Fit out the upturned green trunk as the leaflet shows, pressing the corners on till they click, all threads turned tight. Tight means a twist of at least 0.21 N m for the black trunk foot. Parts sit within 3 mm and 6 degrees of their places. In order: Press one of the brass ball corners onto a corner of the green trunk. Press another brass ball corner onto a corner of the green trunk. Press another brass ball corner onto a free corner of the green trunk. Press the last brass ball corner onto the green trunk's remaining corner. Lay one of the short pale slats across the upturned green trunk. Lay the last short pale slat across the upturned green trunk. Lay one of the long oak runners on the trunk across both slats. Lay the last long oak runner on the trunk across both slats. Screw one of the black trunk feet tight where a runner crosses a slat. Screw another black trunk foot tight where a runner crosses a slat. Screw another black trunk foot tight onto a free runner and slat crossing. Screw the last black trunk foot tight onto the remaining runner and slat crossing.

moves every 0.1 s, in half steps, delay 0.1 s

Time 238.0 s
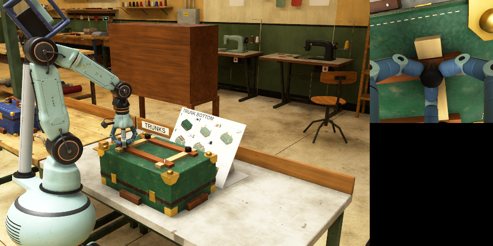C518 R430645624500600500484500599021t500481632i517509632m484509632e368538585

R500500500500550500500
R500500500500586500500
R500500500500604500500
R500500500500606500500
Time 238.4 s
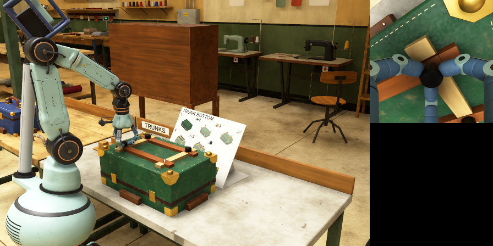C518 R430645624500600500539500592021t500481632i517509632m484509632e368538585

R500500500500608500500
R500500500500606500500
R500500500500608500500
R500502500500606500500
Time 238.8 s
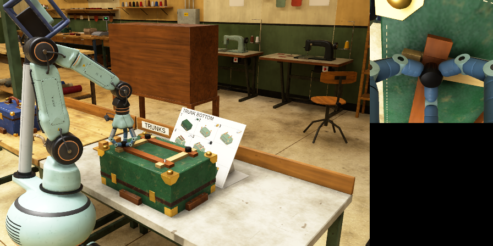C518 R430645624500600500594500534021t500481632i517509632m484509632e368538585

R500502500500606500500
R500500500498606501500
R500500500498606501500
R500502500499608498500
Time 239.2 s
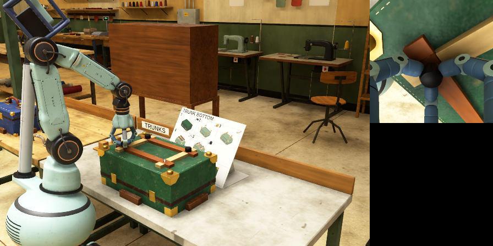C518 R430645624499600500593500465021t500481632i517509632m484509632e368538585

R501502502499608498500
R501500502500606500500
R502500499500606500500
R502502499500606500500
